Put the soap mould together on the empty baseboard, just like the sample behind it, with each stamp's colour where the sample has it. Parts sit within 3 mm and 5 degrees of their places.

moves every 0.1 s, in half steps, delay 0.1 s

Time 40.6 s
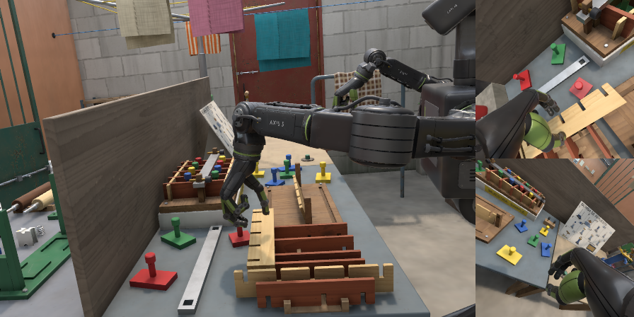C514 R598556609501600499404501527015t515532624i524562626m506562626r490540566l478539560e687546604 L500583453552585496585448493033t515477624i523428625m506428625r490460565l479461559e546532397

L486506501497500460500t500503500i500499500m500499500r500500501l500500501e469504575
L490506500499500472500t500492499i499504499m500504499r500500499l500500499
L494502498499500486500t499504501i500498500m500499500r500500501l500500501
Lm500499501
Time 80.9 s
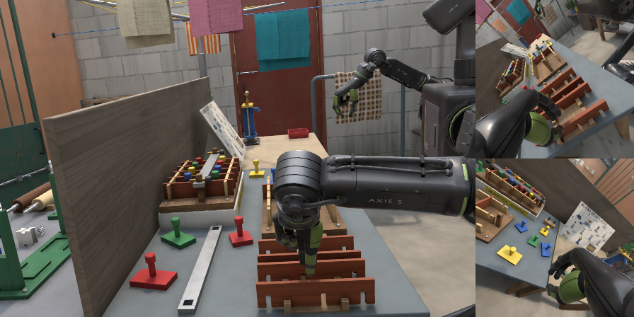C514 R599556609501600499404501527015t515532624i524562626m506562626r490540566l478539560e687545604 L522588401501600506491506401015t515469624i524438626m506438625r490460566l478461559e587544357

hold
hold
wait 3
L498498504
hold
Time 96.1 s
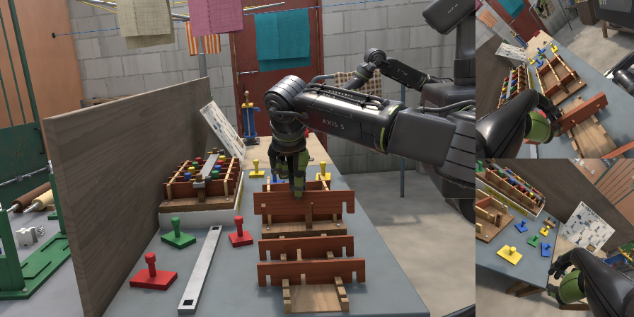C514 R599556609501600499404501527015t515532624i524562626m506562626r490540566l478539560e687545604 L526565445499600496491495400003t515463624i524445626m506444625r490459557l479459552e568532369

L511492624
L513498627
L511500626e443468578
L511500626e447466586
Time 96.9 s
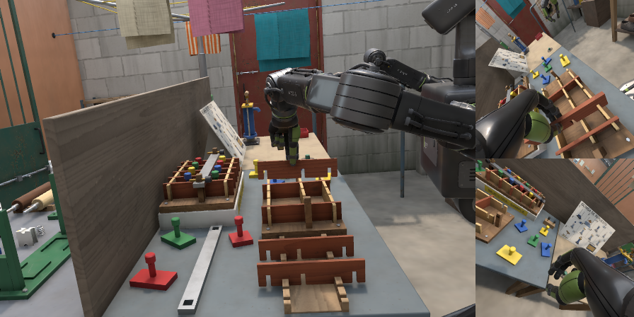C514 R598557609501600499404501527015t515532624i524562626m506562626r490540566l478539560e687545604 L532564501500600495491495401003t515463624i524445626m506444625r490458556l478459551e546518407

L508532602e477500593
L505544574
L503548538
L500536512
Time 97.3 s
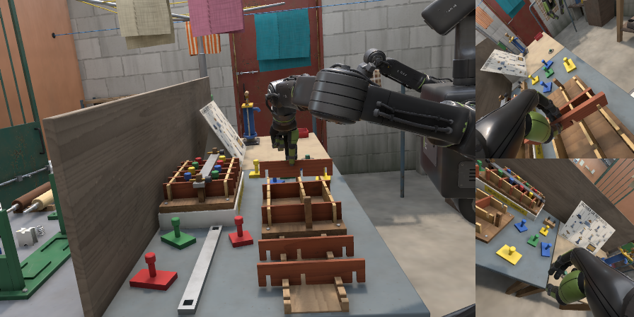C514 R598557610501600499404501527015t515532624i524562626m506562626r490540566l478539560e687545604 L533573518500600495491495401003t515463624i524445626m506444625r490458556l478459551e542520422

L498516500
hold
L500498498
hold
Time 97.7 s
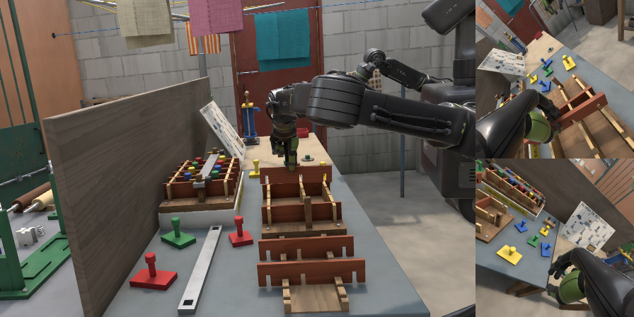C514 R598557609501600499404501527015t515532624i524562626m506562626r490540566l478539560e687545604 L533575518499600496491496400003t515463624i524445626m506444625r490458556l478459551e542521422

hold
hold
L500498496
hold
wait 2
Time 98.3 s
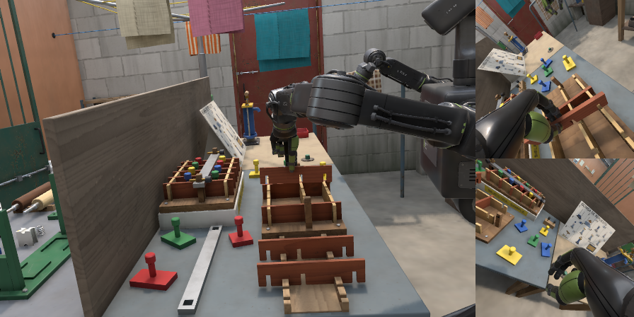C514 R598557609501600499404501527015t515532624i524562626m506562626r490540566l478539560e687545604 L533575518499600496491496400003t515463624i524445626m506444625r490458556l478459551e542521422

L502510494508498496500t501488496i499508497m500505498r500499499
L502524490514496493500
L500526490512496492500
L500520496
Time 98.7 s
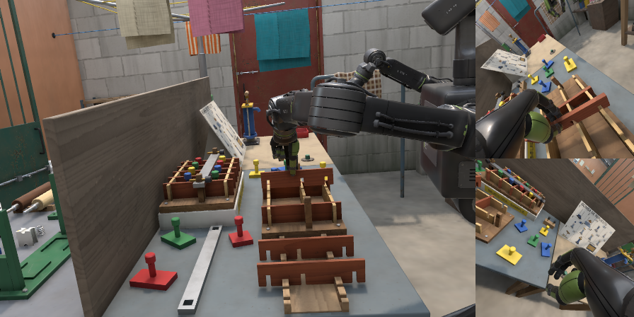C514 R598556609501600499404501527015t515532624i524562626m506562626r490540566l478539560e687545604 L533579517503600503493503400003t514463624i525446626m506444625r490457556l478459551e541526418

L500522498
L502526500
L502522498
L500516496
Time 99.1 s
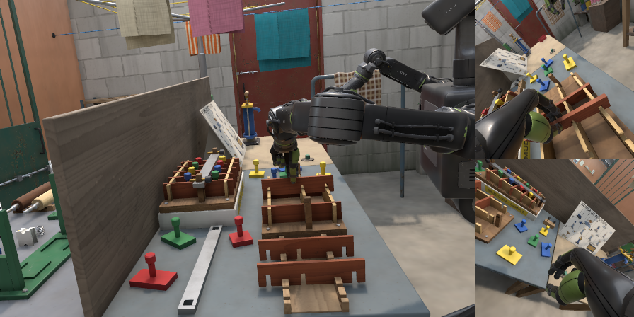C514 R598557610501600499404501527015t515532624i524562626m506562626r490540566l478539560e687545604 L534584517504600503494503400003t514463624i525446626m506444625r490457556l478459551e540529418

L498510496e500498502
hold
L502500498
L504502498
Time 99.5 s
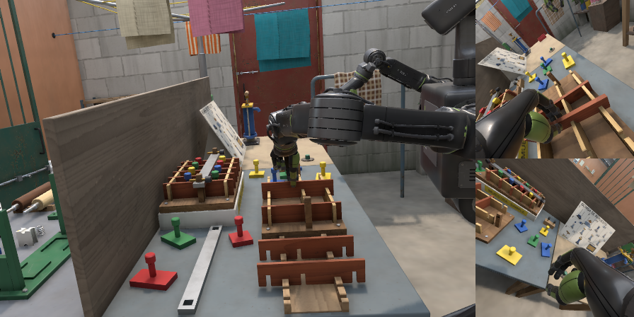C514 R598557609501600499404501527015t515532624i524562626m506562626r490540566l478539560e687545604 L533586517503600503494504400003t514463624i525446626m506444625r490457556l478459551e540529418

L502502498
L502504500
L500504500
L498506498
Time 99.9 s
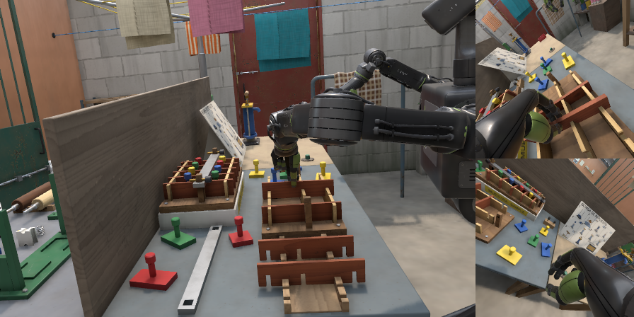C514 R598556609501600499404501527015t515532624i524562626m506562626r490540566l478539560e687545604 L533586517503600504494504400003t514463624i524446626m506444625r490457556l478459551e540529418

L500510498
L500514498
L500520496
L500526496t503487496
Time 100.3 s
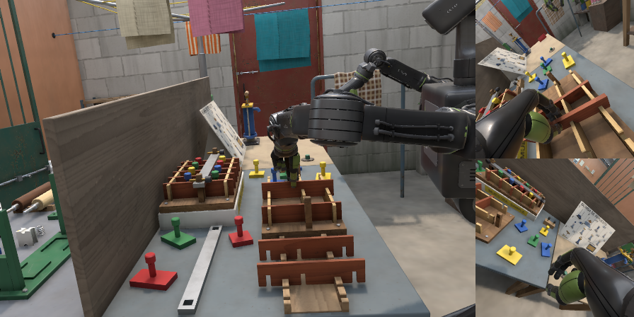C514 R599556609501600499404501527015t515532624i524562626m506562626r490540566l478539560e687545604 L533588517503600504494504400003t514463624i524446625m506444625r490457556l478459551e540530418

L500524498
L500520496
L500516496
hold
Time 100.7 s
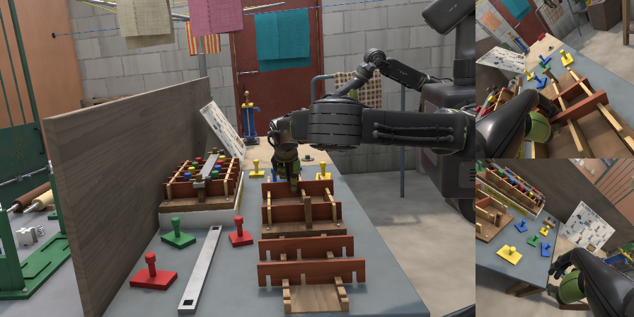C514 R598557609501600499404501527015t515532624i524562626m506562626r490540566l478539560e687545604 L533591517503600504494504400003t515463624i524446625m506444625r490457556l478459551e540531418

L502508498
hold
hold
hold
L500500498498494500500
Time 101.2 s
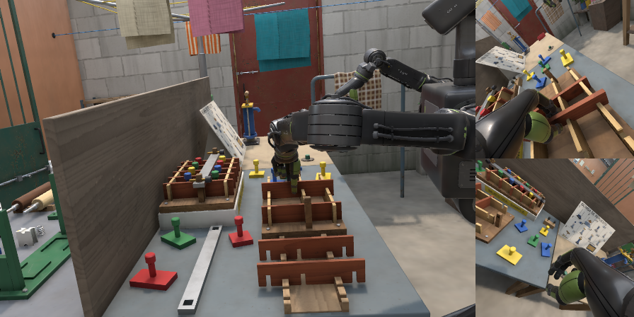C514 R598557609501600499404501527015t515532624i524562626m506562626r490540566l478539560e687545604 L533591517503600504494504400003t515463624i524446625m506444625r490457556l478459551e540531418

L498492500498490500500
hold
L500496500500498500500
L500498498
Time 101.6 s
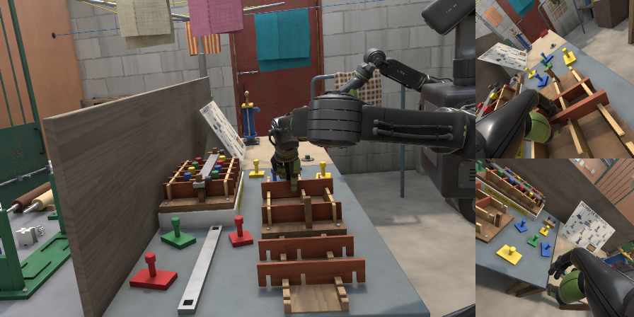C514 R598557609501600499404501527015t515532624i524562626m506562626r490540566l478539560e687545604 L533590517503600503498503400003t515463624i524446625m506444625r490457556l478459551e540529418

hold
hold
L500498498502496500500
L500498496504496500500
L500500496
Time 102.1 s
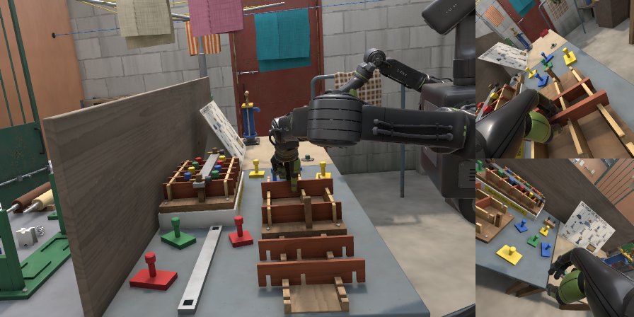C514 R598557609501600499404501527015t515532624i524562626m506562626r490540566l478539560e687545604 L533590517503600504500504400003t515463624i524446625m506444625r490457556l478459551e540529418

L500502496
L500502498500498500500
L502502498
L504502500
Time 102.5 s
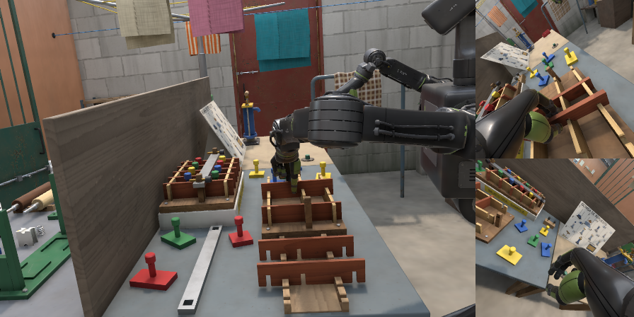C514 R598557609501600499404501527015t515532624i524562626m506562626r490540566l478539560e687545604 L533591517503600504501504400003t515463624i525446625m506444625r490457556l478459551e540529417

L502502500
L498502500
hold
L498504498
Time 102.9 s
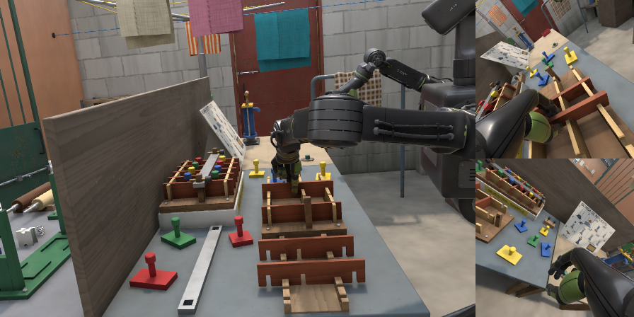C514 R598557609501600499404501527015t515532624i524562626m506562626r490540566l478539560e687545604 L533592517503600504501504400003t515464624i524446625m506444625r490457556l478459551e540530418

L500508496
L500512496e500500502
L500514498e500498502
L500514498
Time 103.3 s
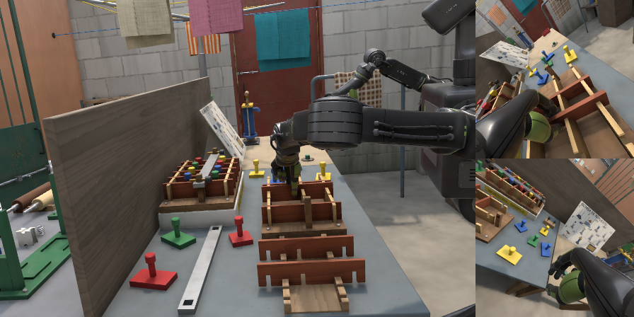C514 R598557609501600499404501527015t515532624i524562626m506562626r490540566l478539560e687545604 L533594517503600504501504400003t515463624i525446625m506444625r490457556l478459551e540530418

L500512498
L500506498
L500502498
hold
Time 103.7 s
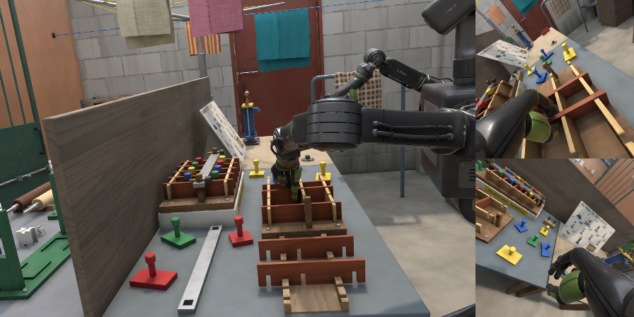C514 R598557609501600499404501527015t515532624i524562626m506562626r490540566l478539560e687545604 L533596517503600504501504400003t515463624i525446625m506444625r490457556l478459551e540531418

L500500498
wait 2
Lt503490497i498505498m500504498
Lt501497499i499502499m500501499
Lt500501500i500499500m500499500
Lt500503500i501497500m500497500
Lt500505500i500495500m500495500
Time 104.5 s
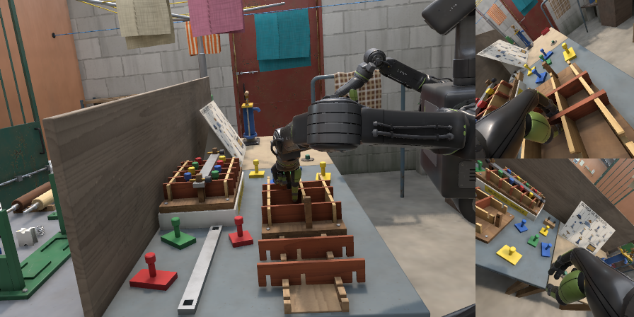C514 R598557609501600499404501527015t515532624i524562626m506562626r490540566l478539560e687545604 L533597517503600504501504400007t515465625i525444626m507442625r490457556l478459551e540531418

Lt500505500i500493500m500495500r500502504l500500503
Lt500502500i499495500r500501504l500501503
Lm500499500r500502507l501502506
Ll501501503
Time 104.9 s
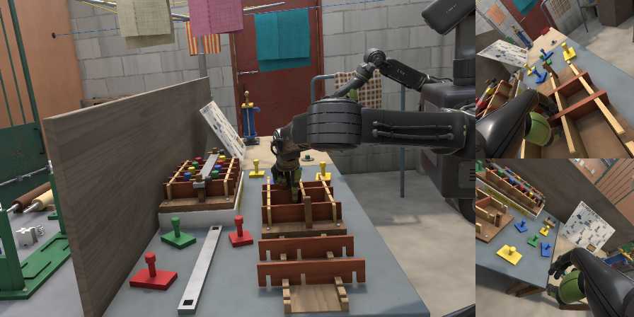C514 R598557609501600499404501527015t515532624i524562626m506562626r490540566l478539560e687545604 L533597517503600504501504400016t515469625i524438625m507438625r490459561l478460556e540531418

Lr500500504l500500503
Lr500500502l500500502
Lr500500502
L502494498r500500502
L500472498l501500501
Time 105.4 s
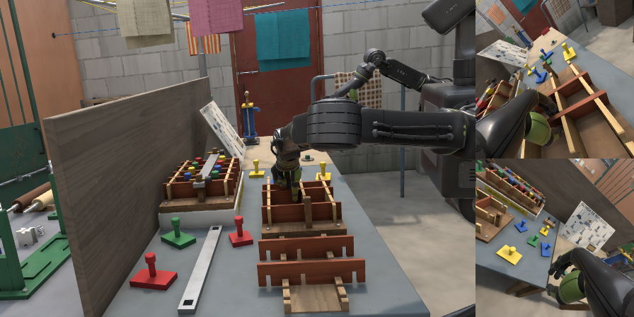C514 R598557609501600499404501527015t515532624i524562626m506562626r490540566l478539560e687545604 L533596517503600504501504400016t515469625i524438625m507438625r490460565l478460558e540531418

L500446494r500500501
L499420476500502500500
L498408452l500501501e520464451
L495424418500502500500e529472423
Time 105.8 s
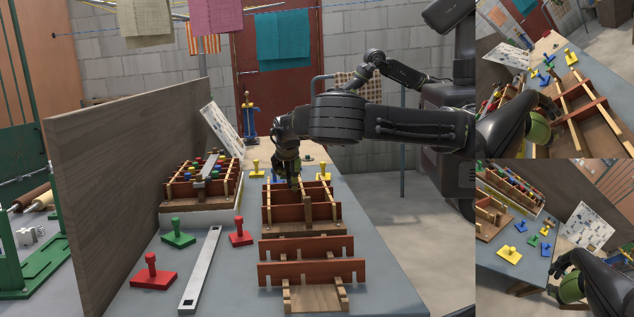C514 R598557610501600499404501527015t515532624i524562626m506562626r490540566l478539560e687545604 L533584514503600504500504400016t515469625i524438625m507438625r490460566l479460559e542525412

L496450388500504500500
L495476374500504500500
L495492370500504500500
L495502370500504500500e560526398
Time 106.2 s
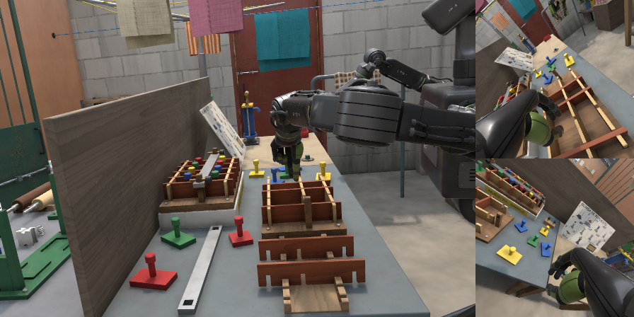C514 R598556609501600499404501527015t515532624i524562626m506562626r490540566l478539560e687545604 L532574490502600505498505400016t515469625i524438625m507438625r490460566l478461560e551528389

L493502370500504500500
L493500370500504500500
L493502368500504500500
L493502368498504500500
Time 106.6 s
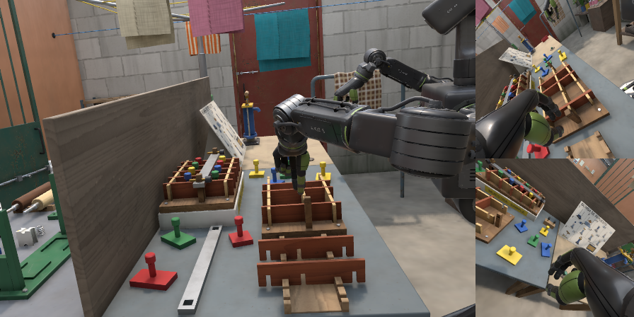C514 R598556609501600499404501527015t515532624i524562626m506562626r490540566l478539560e687545604 L530574462501600506495506400016t515469625i524438625m507438625r490460566l478461560e567535370

L493504370498504500500
L493506372498504500500
L493516376498504500500
L494538392500504500500
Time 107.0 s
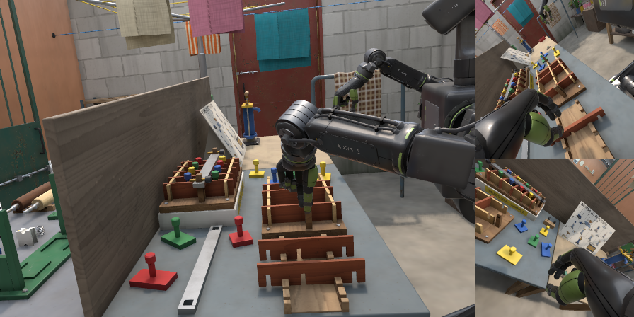C514 R599556609501600499404501527015t515532624i524562626m506562626r490540566l478539560e687545604 L529575434500600506493506400016t515469624i524438625m507438625r490460566l478461560e581541360

L495556414500504500500
L496560446
L497550476
L498530494
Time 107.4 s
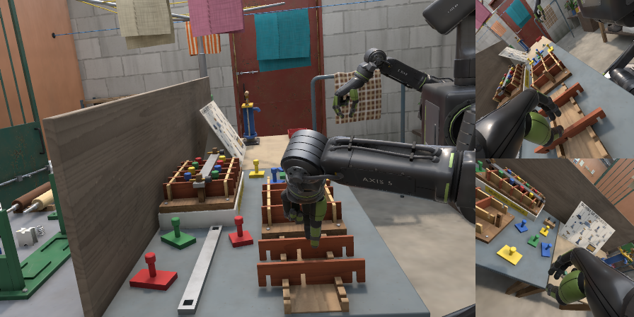C514 R599556609501600499404501527015t515532624i524562626m506562626r490540566l478539560e687545604 L528586418500600506491506401016t515469625i524438625m507438625r490460566l478461560e587544357

hold
L498500500
hold
L498502500
L498516502
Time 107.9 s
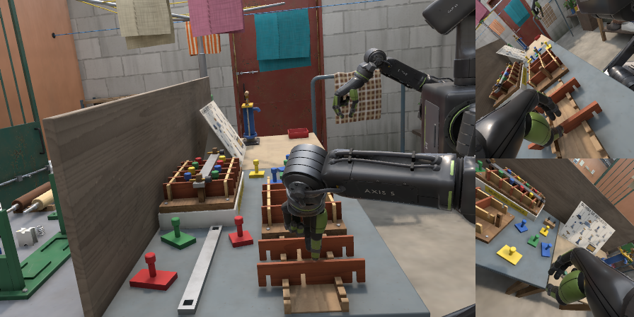C514 R599556609501600499404501527015t515532624i524562626m506562626r490540566l478539560e687545604 L528589418500600506491506401016t515469625i524438625m507438625r490460566l478461560e587544357

L498530502
L500534500
L500530500500498500500
L500516500
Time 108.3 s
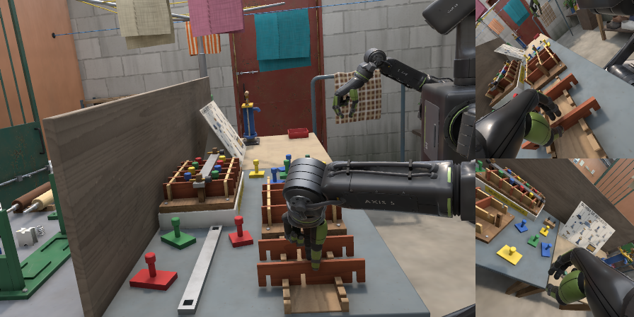C514 R598556609501600499404501527015t515532624i524562626m506562626r490540566l478539560e687545604 L528595418500600506491506401016t515469625i524438625m507438625r490460566l478461560e587545357

hold
L498500500
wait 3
L500500502
hold
hold
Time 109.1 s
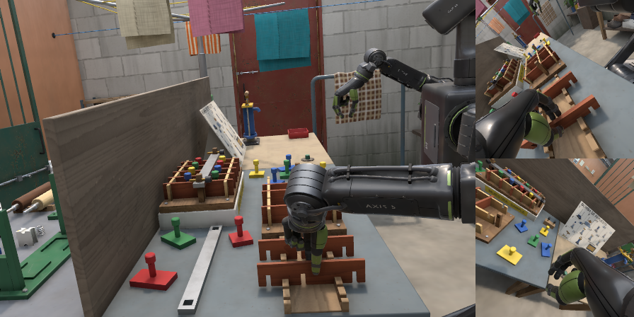C514 R599556609501600499404501527015t515532624i524562626m506562626r490540566l478539560e687545604 L528596418500600506491506401016t515469625i524438625m507438625r490460566l478461560e587545357

hold
Lt500495500i500505500m500505500
hold
Lt500495500i500506500m500505500
Lt500495500i500506500m500506500
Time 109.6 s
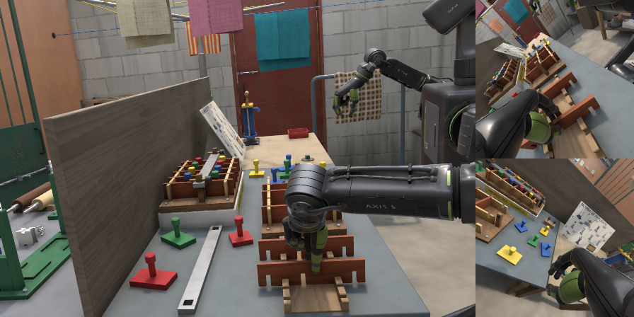C514 R599556609501600499404501527015t515532624i524562626m506562626r490540566l478539560e687545604 L528596418500600506491506401007t515464625i524443626m507442626r490460566l478461560e587545357

Lt500499500i500506500m500506500
Lt500498499i500502499m499501499
Lt501492497i499502498m499501498r500500499l500499499
Lt501486496i499503498m499502498r500500497l501500497
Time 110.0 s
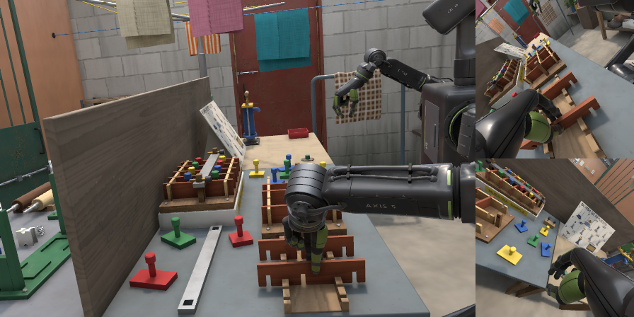C514 R599556609501600499404501527015t515532624i524562626m506562626r490540566l478539560e687545604 L528596418500600506491506401005t515465625i524445626m506444625r490460566l478461560e587545357

Lt501486496i498505498m500505498
Lt501488496r500500497l501499497
Li498507497m500506497r500500497l501499497
hold
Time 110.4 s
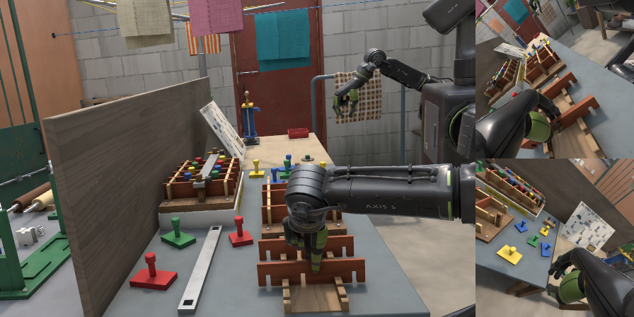C514 R599556609501600499404501527015t515532624i524562626m506562626r490540566l478539560e687545604 L528596418500600506491506401003t515463624i523444626m507444626r490460562l479460556e587545357

L498486500i499507498r500500497l500500498
L498464500
L498436502i499506498r500499497l500500498
L498410506500496500500
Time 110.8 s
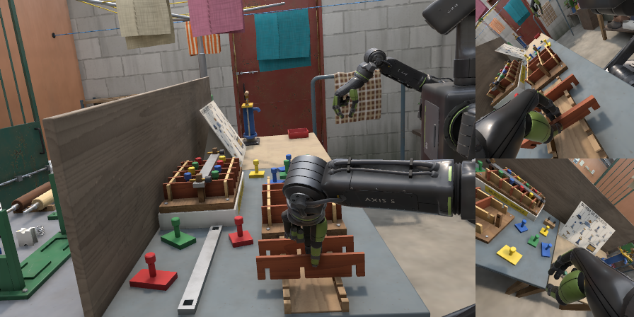C514 R598556609501600499404501527015t515532624i524562626m506562626r490540566l478539560e687545604 L528589418500600506492506401003t515463624i524445626m507444625r490460559l479460554e587544357

L499398518500484500500
L501396534500464498500r500499498l500499499
L502416550498448498500
L502450560500436500500
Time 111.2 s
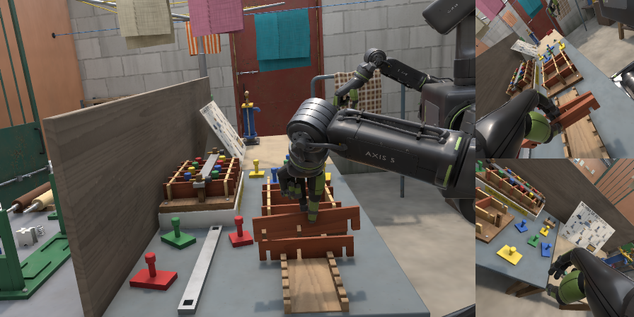C514 R599556609501600499404501527015t515532624i524562626m506562626r490540566l478539560e687545604 L528568425499600505516505401003t515463624i524445625m507444625r490458557l478459552e587542357

L502480564500430500500r500499499l500499499
L502494564500428500500
L502498566500430500500e480482511
L504498566500430500500e461468521
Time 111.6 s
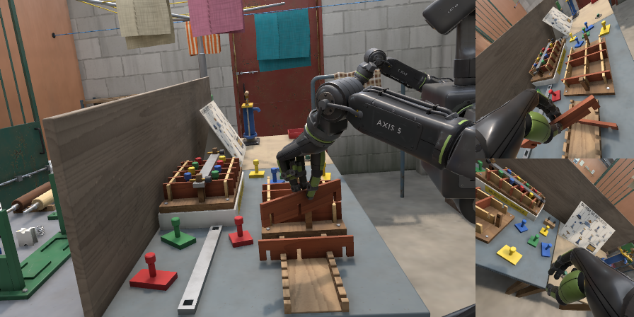C514 R599556609501600499404501527015t515532624i524562626m506562626r490540566l478539560e688545604 L529566439496600503563505423003t515463624i524445625m507444625r490458556l478458551e585540358

L502498566500428500500
L502500564502428500500
L502500566502428500500
L502500566500428500500e405432593
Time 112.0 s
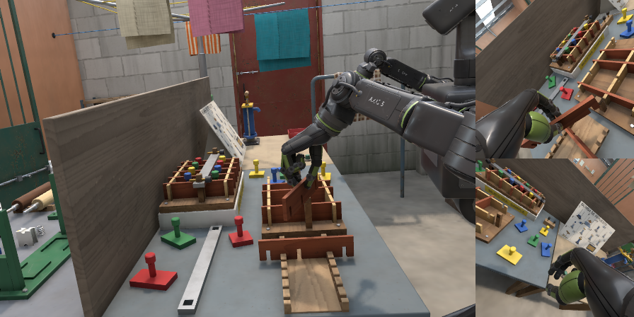C514 R599556609501600499404501527015t515532624i524562626m506562626r490540566l478539560e687545604 L530566453495600501594505465003t515463624i524445625m507444625r490458556l478458551e569530369

L500498566500428500500e408428613
L500496564500428502500e419432629
L502498564500428500500e433438640
L504500564500428500500e457432643
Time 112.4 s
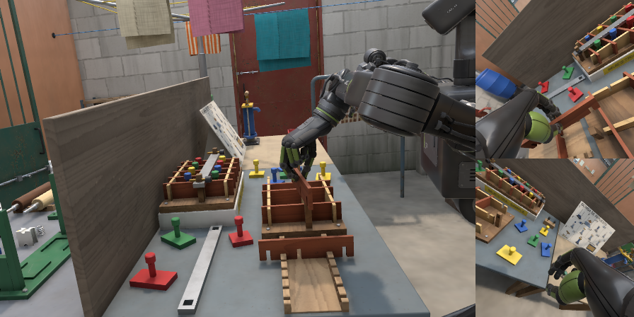C514 R598556609501600499404501527015t515532624i524562626m506562626r490540566l478539560e687545604 L530566467495600499598505518003t515463624i524445625m507444625r490458556l478458551e552516396

L504500564500428500500e485420646
L502498564500430500500e507420642
L502496564502430502500e511444634
L502498562502430502500e505480624
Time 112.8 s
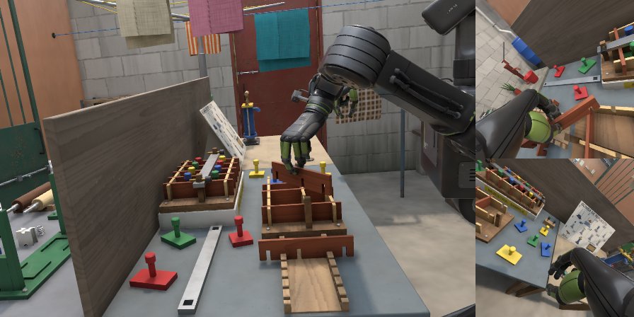C514 R598557610501600499404501527015t515532624i524562626m506562626r490540566l478539560e687545604 L531566482496600497575505566003t515463624i524445625m507444625r490458556l478458551e551500426

L502502562500430500500e500506616
L502504562500432500500e500520608
L502514558500434500500e500532598
L502532554502438500500
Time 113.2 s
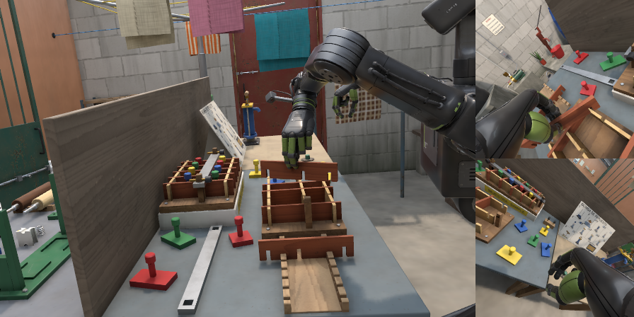C514 R598557609501600499404501527015t515532624i524562626m506562626r490540566l478539560e687545604 L531567495498600495532506595003t515463624i524445625m507444625r490458556l478458551e551504450

L501544540502454500500e492554562
L499546520502476500500e487548532
L500534506502490500500e488534512
L500514500
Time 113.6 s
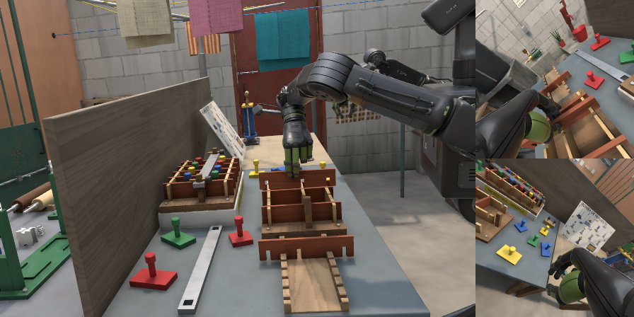C514 R598556609501600499404501527015t515532624i524562626m506562626r490540566l478539560e687545604 L532576502500600495509505599003t515463624i524445625m507444625r490458556l478458551e549514458

hold
hold
hold
hold
L500498496
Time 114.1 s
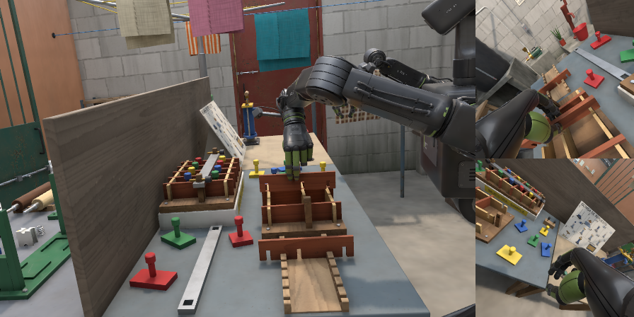C514 R598557609501600499404501527015t515532624i524562626m506562626r490540566l478539560e687545604 L532577502500600496509504599003t515463624i524445625m507444625r490458556l478458551e549514458

L502496494
hold
L500498498
hold
hold
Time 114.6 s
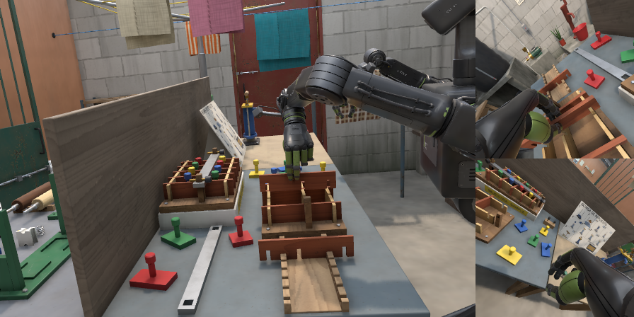C514 R598557609501600499404501527015t515532624i524562626m506562626r490540566l478539560e687545604 L532577501500600496509504599003t515463624i524445625m507444625r490458556l478458551e549514458

L502512498498496500500
L504524498
L504524498500498500500e492524504
L502520498e490524500
